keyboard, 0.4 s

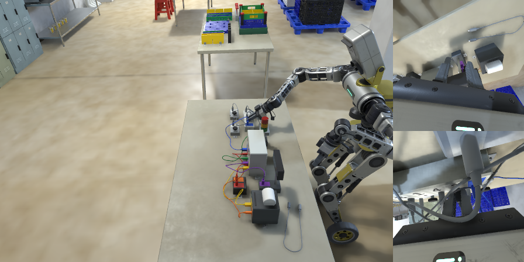R 272 1143 1616, -79 61 6, -7 0 -100, 13. L 493 969 999, -33 94 3, -61 -19 -77, 34. Base. Camera 1208, -4 60 80, 100 7 0

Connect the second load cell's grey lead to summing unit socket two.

R> d1 f9 x13 L> r1
